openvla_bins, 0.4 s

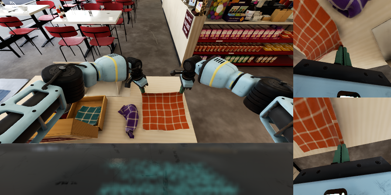R 230 -42 706, -1 62 79, 1 -79 62, 2. L -26 -44 709, 21 60 77, -62 -53 58, 2. Base. Head 0 52. Camera 623, 0 -62 -78

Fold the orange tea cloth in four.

128 134 114 130 128 128 1 128 135 113 132 129 129 6 128 128 128 128 128
